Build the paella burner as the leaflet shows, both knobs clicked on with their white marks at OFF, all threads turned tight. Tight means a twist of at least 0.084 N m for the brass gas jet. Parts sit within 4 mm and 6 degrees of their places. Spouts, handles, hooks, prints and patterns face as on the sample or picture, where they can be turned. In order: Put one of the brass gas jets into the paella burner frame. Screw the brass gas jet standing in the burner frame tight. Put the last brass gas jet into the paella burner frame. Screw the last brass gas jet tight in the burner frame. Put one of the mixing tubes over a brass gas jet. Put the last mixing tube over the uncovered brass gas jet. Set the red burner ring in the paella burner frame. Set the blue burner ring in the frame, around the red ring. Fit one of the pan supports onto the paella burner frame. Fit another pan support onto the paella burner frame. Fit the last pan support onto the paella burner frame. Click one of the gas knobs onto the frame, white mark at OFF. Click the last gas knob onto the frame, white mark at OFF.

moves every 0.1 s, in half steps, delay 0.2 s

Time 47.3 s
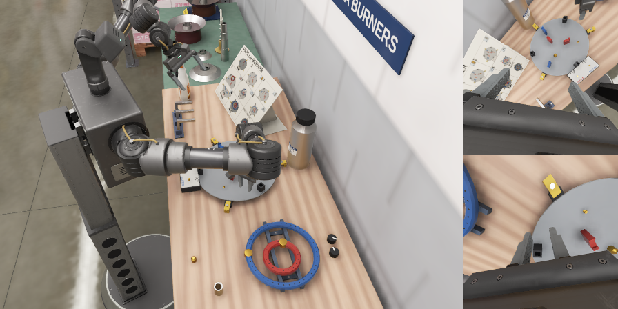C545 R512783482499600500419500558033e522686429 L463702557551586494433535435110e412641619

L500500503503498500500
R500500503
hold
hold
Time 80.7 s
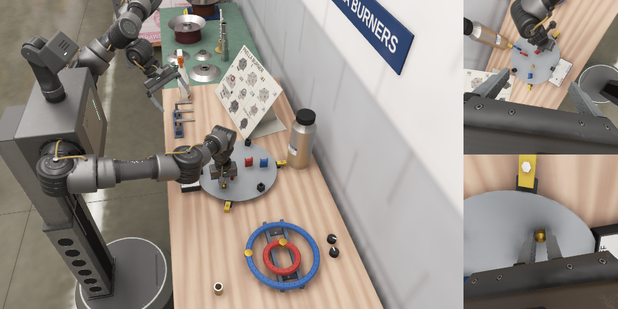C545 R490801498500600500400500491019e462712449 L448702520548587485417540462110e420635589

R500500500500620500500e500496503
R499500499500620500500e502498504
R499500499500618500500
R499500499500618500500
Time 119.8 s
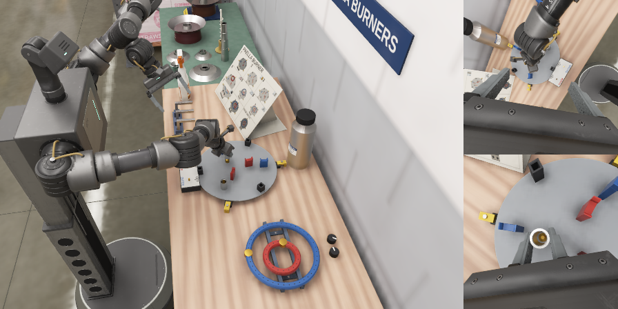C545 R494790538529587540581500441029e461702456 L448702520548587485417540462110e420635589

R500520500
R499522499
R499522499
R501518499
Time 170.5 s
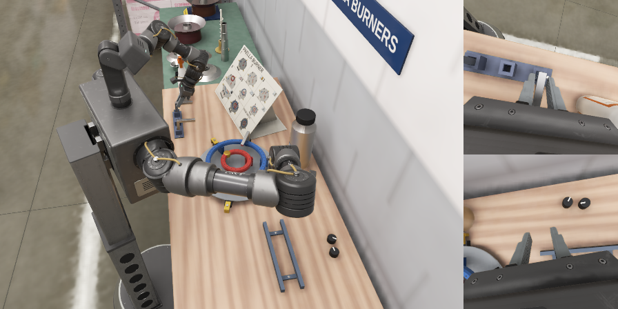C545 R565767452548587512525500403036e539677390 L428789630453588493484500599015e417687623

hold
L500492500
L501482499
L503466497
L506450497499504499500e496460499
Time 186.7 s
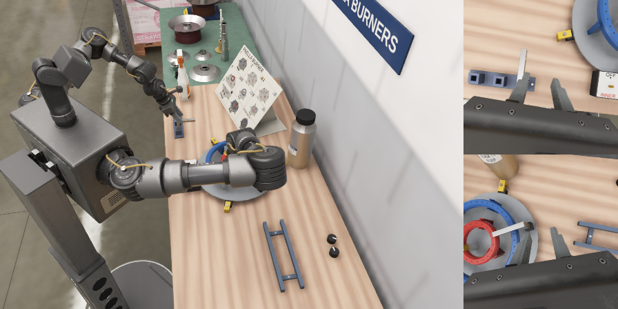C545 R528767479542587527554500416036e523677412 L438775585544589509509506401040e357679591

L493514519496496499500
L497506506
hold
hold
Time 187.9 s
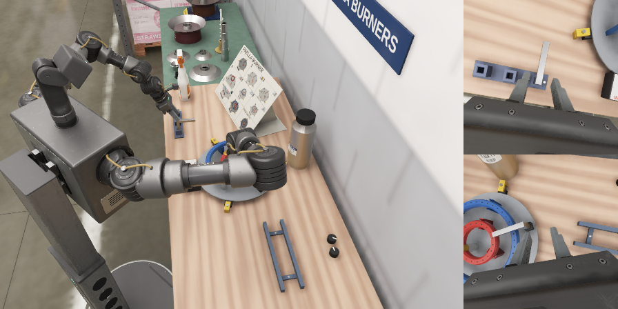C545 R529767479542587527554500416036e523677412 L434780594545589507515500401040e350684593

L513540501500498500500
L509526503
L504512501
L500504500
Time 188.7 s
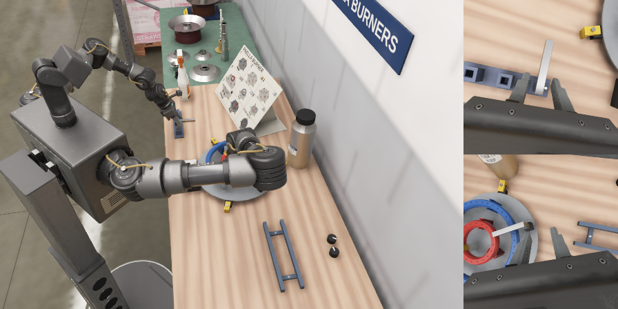C545 R529767479542587527554500416036e523677412 L436789594544589508517500401040e355691592

hold
hold
hold
hold
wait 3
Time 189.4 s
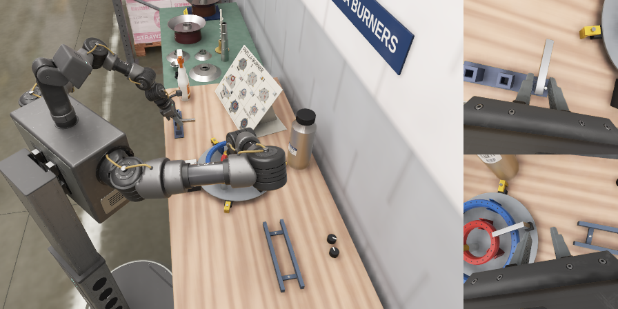C545 R529767479542587527554500416036e523677412 L436789594544589508517500401020e355691592

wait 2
L500494500
L500486500
L503470497
L507452493
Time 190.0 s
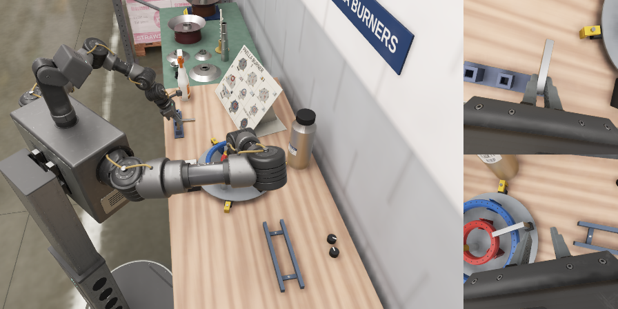C545 R529767479542587527554500416036e523677412 L436789594544589508517500401013e355691592

L512440478501500499500
L521436454
L532446428e529462489
L540458408500502497500e549468483
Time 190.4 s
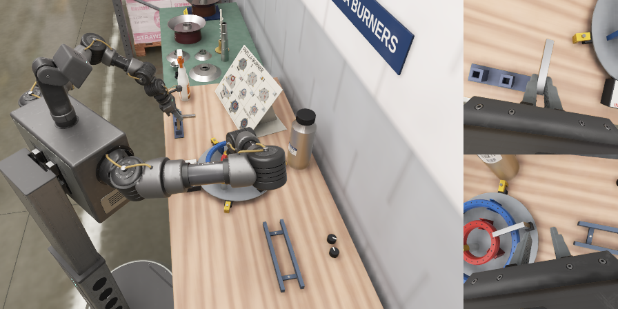C545 R528767479542587527554500416036e523677412 L438780592544589508517501401013e355686592

L545468394
L544476393
L544482390500500497500
L545486389
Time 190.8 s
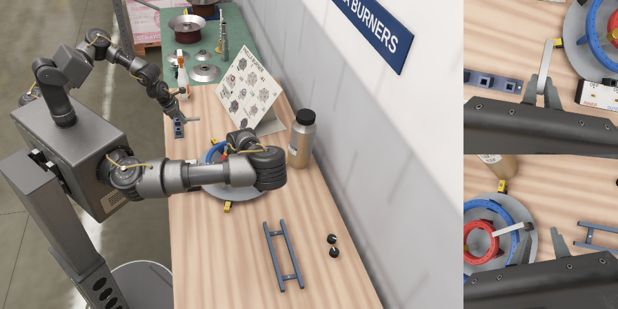C545 R529767479542587527554500416036e523677412 L446772574546589508516500401013e363679589

L544490387500500497500e587488453
L545490389e592490444
L545494386500502497500e592496438
L545498389
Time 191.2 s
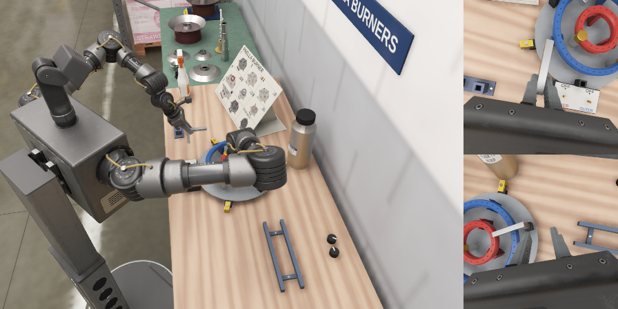C545 R529767479542587527554500416036e523677412 L455770552547588508517500401013e378678582

L543508394500500497500
L539516401500500497500
L531520421
L521518446
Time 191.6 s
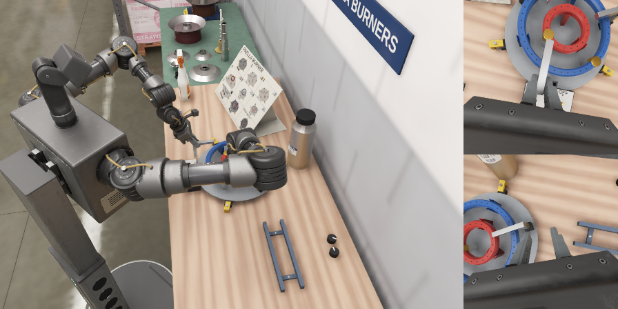C545 R529767479542587527554500416036e523677412 L463770530548587508516500401013e395678569

L512514470500500497500
L504506487
hold
hold
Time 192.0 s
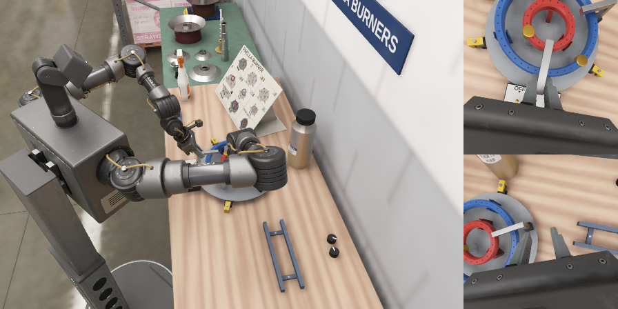C545 R529767479542587527554500416036e523677412 L468774521549587508516500401013e404682560

hold
L499500501
L499504501
L499510501501500501500
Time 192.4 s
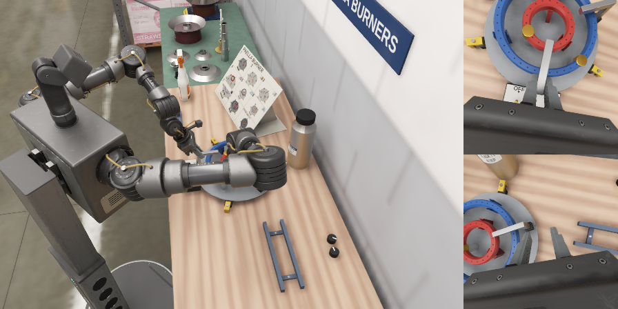C545 R529767479542587527554500416036e523677412 L467774520550586508516500401013e404683560

L499512501
L497516500
L497518500
L500514500
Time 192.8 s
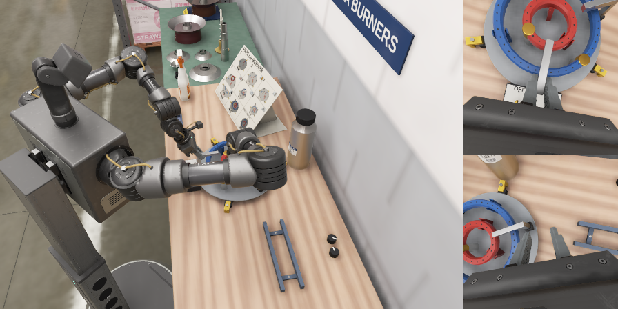C545 R529767479542587527554500416036e523677412 L467776521549587509516501401013e405684560

L499510501
hold
hold
hold
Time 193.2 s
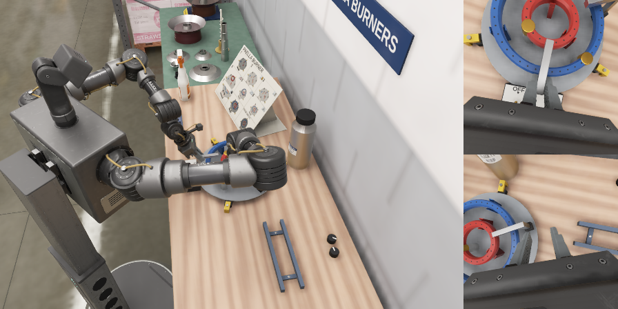C545 R529767479542587527554500416036e523677412 L467779521549587508516500401013e405686560

hold
hold
L499500501
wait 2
L499504501
L499510501
L499518501e504508496
L499522501
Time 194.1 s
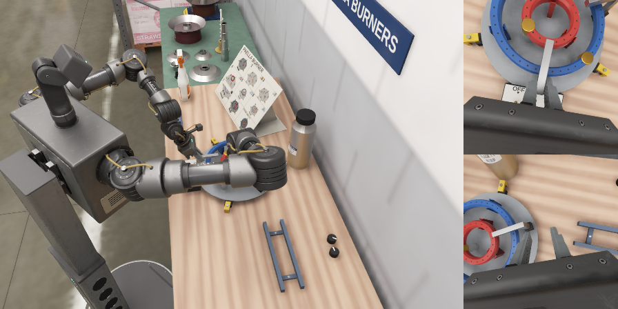C545 R529767479542587527554500416036e523677412 L467779521549587508516500401013e405687560

L499522501
L499516501
L499508501
hold
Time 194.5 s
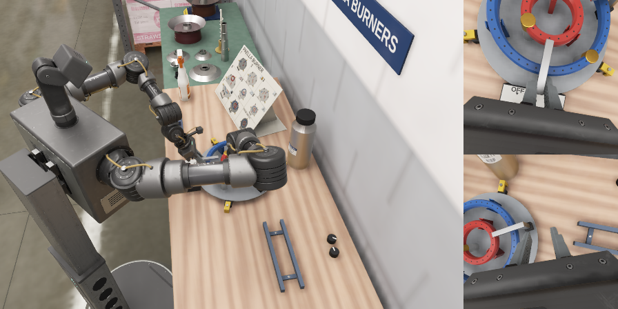C545 R529767479542587527554500416036e523677412 L467783521549587508516500401013e405689560

hold
R500500500500500500522 L499500501500500500514
hold
hold
hold
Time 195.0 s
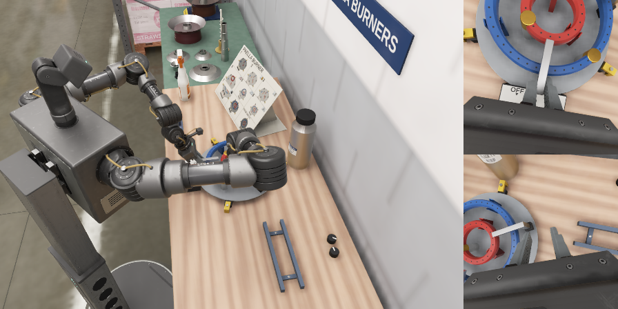C545 R529767479542587527554500416036e523677412 L467784521549587508516500401013e405690560

L500500500
hold
R504500496 L497494500
R515504487500498500500 L493484499
R535512472500496500500 L495468509500498500500
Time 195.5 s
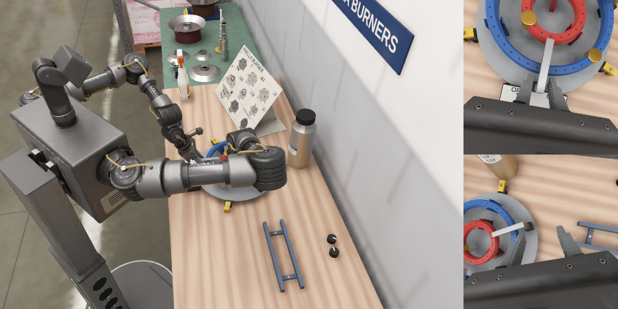C545 R529767479542587527554500416058e523677412 L467785521549587508516500401027e405690560

R557520455500494500500 L500454520500496500500
R576524440500490500500e489542396 L515448545501492501500
R587528431500490500500e482546392 L536452570500488500500
R590530428500490500500e476536403 L550460592500486500500
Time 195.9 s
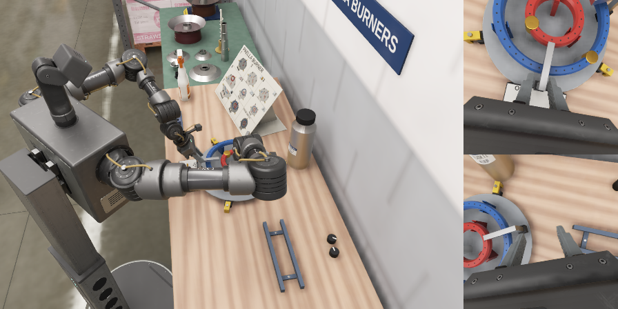C545 R535769474541587528556500417058e523680402 L466779523549587509517500402027e404686561

R592532430500488500500 L561468605500486500500
R592532433501488499500 L565474609500486500500
R592536433501488499500 L566478607500486500500
R590536431500488500500 L563482605500486500500
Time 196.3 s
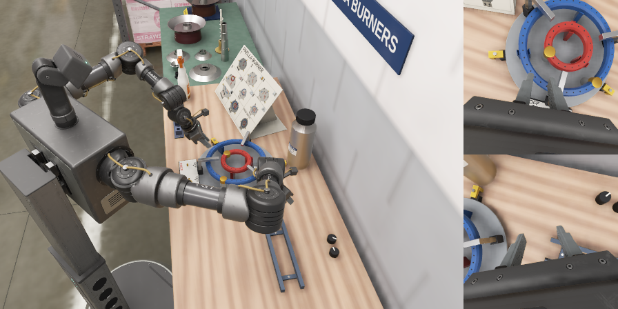C545 R552775461539587530562500421058e519687384 L475771539548587513526500403027e400681564

R590538431500488500500 L562486600501486499500e517508483
R590540434501490499500 L555492588500488497500e521508478
R590542437501490499500 L540494565500492497500e518510481
R586544444500490497500 L524498539501496499500
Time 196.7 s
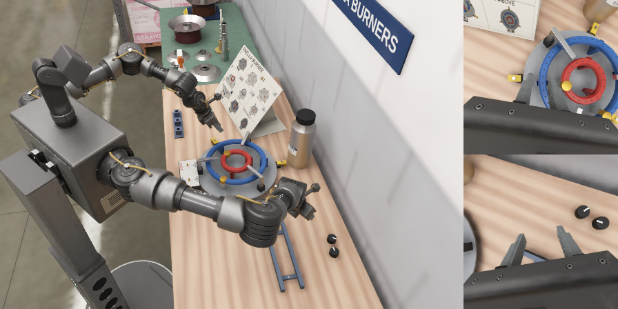C545 R570782447536587534568500427058e517691378 L488767559546587517535500406027e402682563

R578550453499490499500 L509500517
R564546464500492500500
R543536478500494500500
R525524488
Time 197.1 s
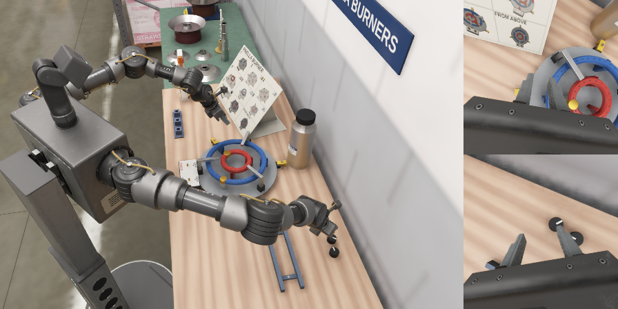C545 R587791436534587536573500432058e518696383 L494767569546587519538500408027e404683560

hold
hold
hold
hold
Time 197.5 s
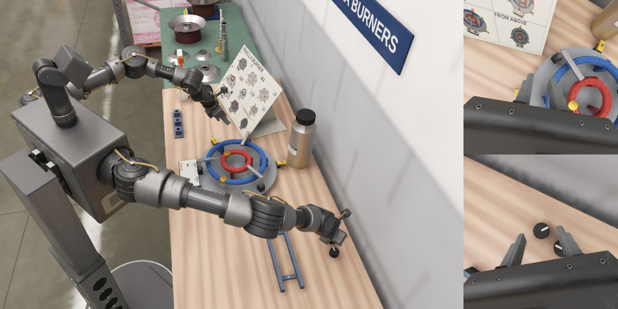C545 R594797432532587537575500434058e520701389 L494767569546587519538500408027e405683560

R501508501
R504520504501500499500
R507532510
R507538510
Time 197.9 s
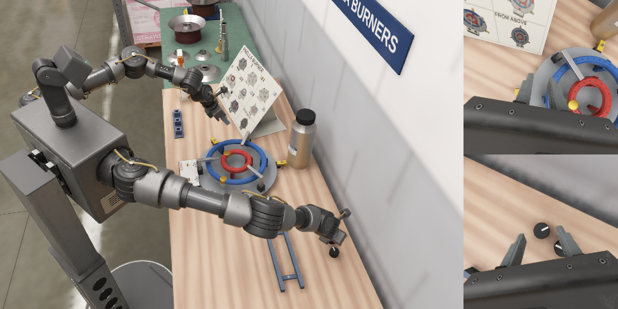C545 R593797433533587537575500434058e520701389 L494767569546586519538500408027e405683560

R507534510
R506524506
R502512504
hold
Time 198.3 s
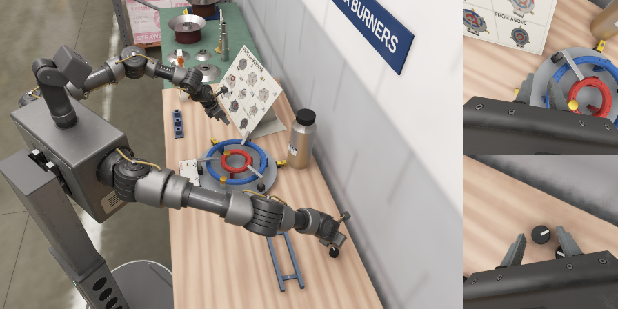C545 R595804434533586538575500434058e520707394 L494767569546587519538500408027e404683560

hold
hold
R500498500500500500460
R500498500500500500460
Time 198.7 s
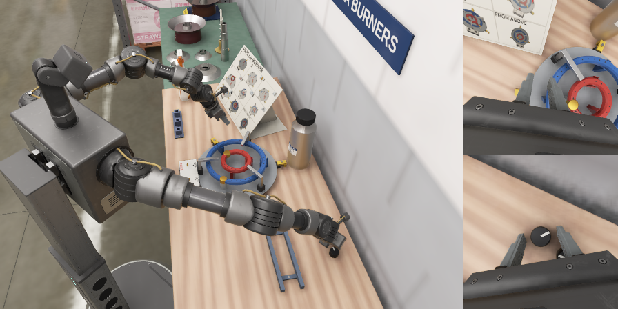C545 R595805435533586538575500434058e520708396 L494767569546587519538500408027e404683560

R500498500500500500460
R500500500500500500461
hold
hold
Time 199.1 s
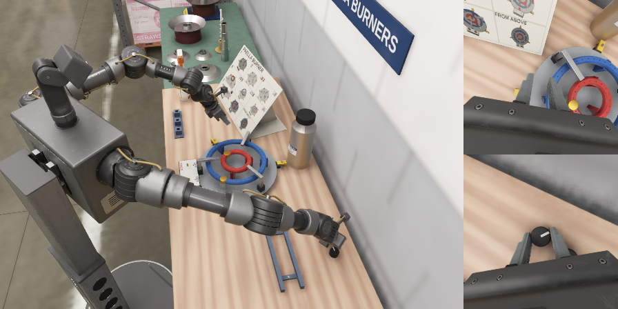C545 R595805435533586538575500434035e520708396 L494767569546587519538500408027e405683560

R497494503
R494484503
R485466510499498499500
R467446521500494500500
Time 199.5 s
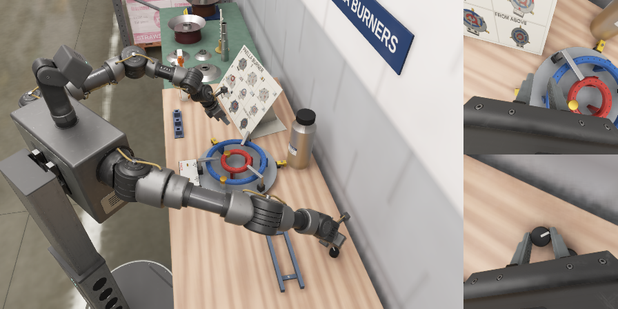C545 R595805435533586538575500434034e520708396 L494767569546587519538500408027e405683560

R444432535500492500500
R423430546500490500500
R411436556500490500500
R404442560500488500500
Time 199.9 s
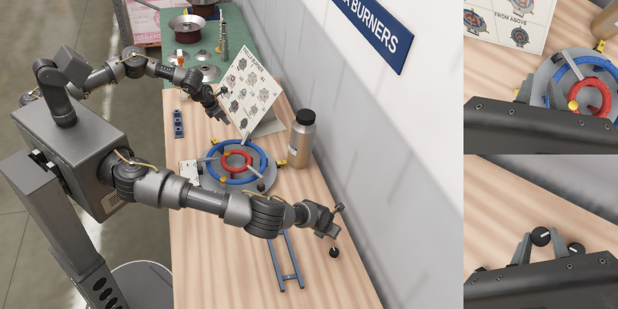C545 R588794440532586539577499436034e520700388 L494767569546587519538500408027e405683560

R403448565500488503500
R403452565500488503500
R400454565501488501500
R398458566500488500500e503482503
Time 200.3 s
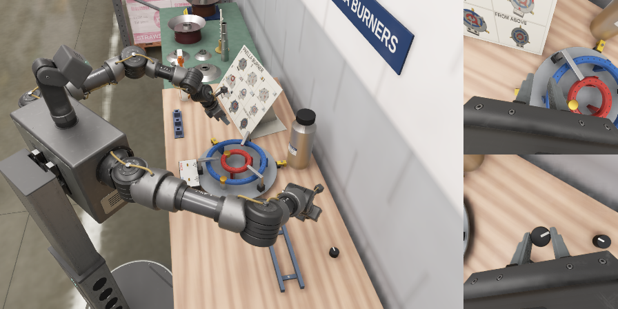C545 R569783452529586541582499443034e517693379 L494767569546587519538500408027e405683560

R396460566500488500500e506482514
R397462568499488501500e508480527
R396466566499488501500e514486535
R398468566500488500500e515482545
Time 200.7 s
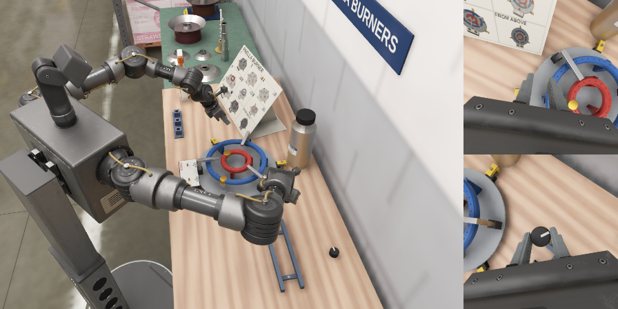C545 R549775464526586543586499449034e517690379 L494767568546586520538500408027e405683560

R396470569501488501500
R394472568501488501500
R394474568499488501500 L499498501
R394476568499488501500
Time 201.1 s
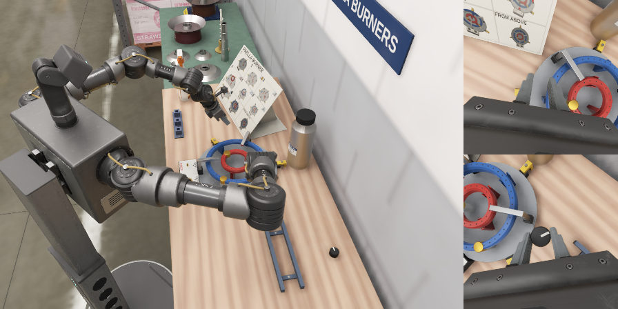C545 R529769478523586545590500456034e520686387 L494767569546587519538500408027e405683560

R394480568500490500500e513470609
R393482569500490500500
R394486568500488500500
R393490569500488500500
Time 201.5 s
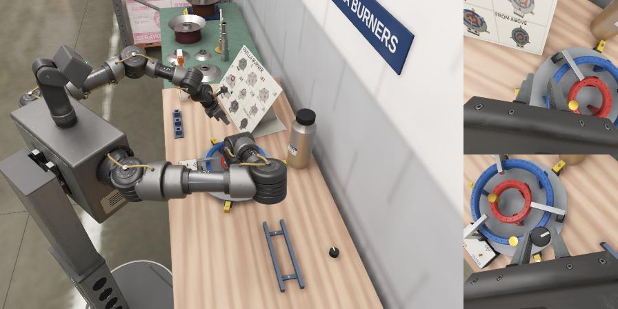C545 R509764491519586547593500463034e523682405 L494767569546587520538500408027e404683560

R391494568499488501500
R391498568499488501500e466478649
R391506568500488500500e456482645
R394514568500488500500
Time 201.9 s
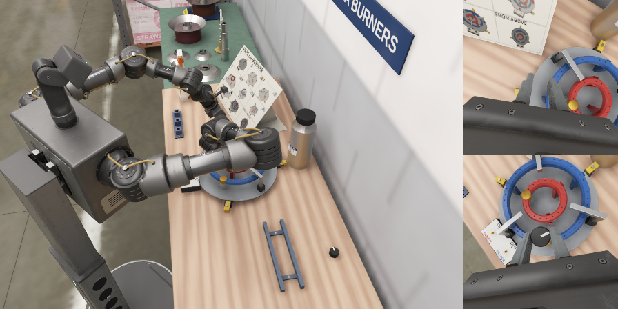C545 R488763504515587548595500470034e522677431 L494767569546587519538500408027e404683560

R397524565500488500500
R400534565501490501500
R405550559501490501500
R414566553500488500500e440558589
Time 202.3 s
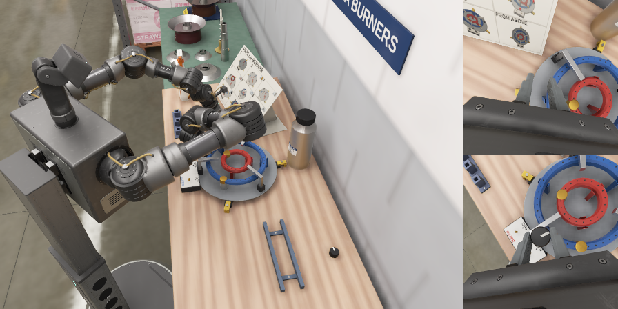C545 R467766518511587549598499478034e512676459 L494767569546587519538500408027e404683560

R430580541500488500500e455570565
R447588532500488500500
R468582519
R483564509503494500500
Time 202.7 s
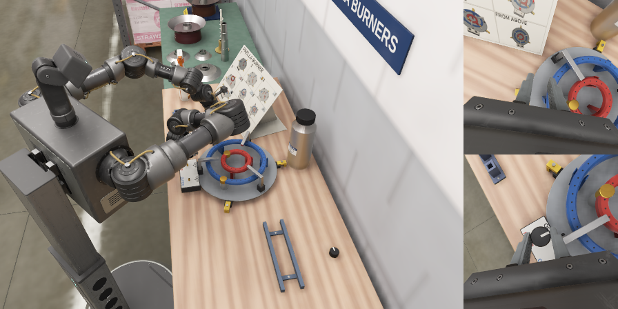C545 R452780528508587549599500485034e500687478 L494767569546586519538500408027e404683560

R494538503503496500500
R500516500
hold
hold
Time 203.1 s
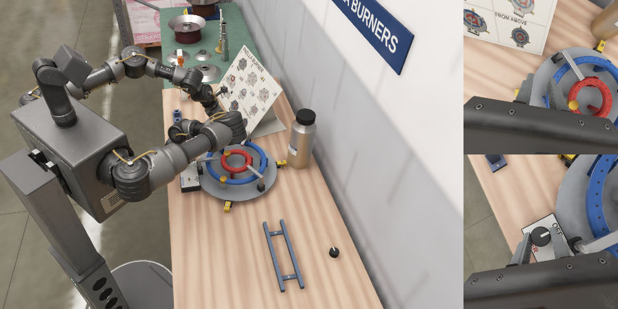C545 R448791530506586550599500489034e498700479 L494767569546587519538500408027e404683560

hold
R500502500
R500506497
R500512497
R500516497
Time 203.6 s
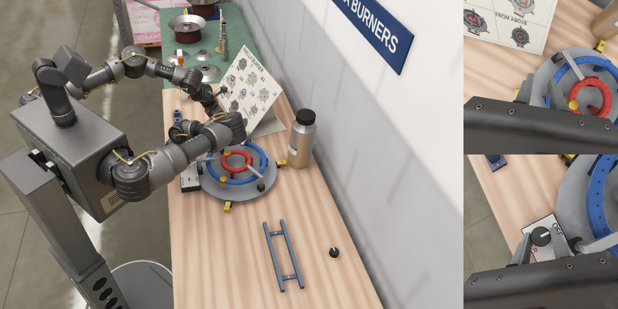C545 R448791530506586550599500489034e498700479 L494767569546587519538500408027e404683560

R499520499
R499522499
R500518500
R500514500499500501500
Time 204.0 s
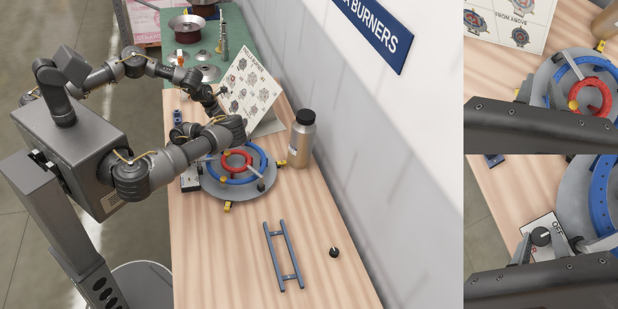C545 R448794529506586550599500489034e498703478 L494767569546587519538500408027e404683560

hold
hold
hold
R500506500
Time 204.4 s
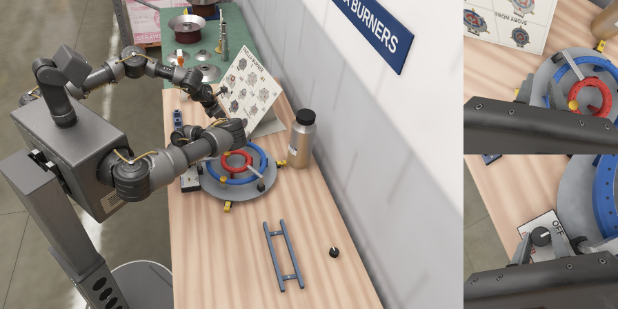C545 R448797530505587550599500489034e498705478 L494767569546586519538500408027e404683560

R499508501
R500514503
R500518503
R500524506
R500530506
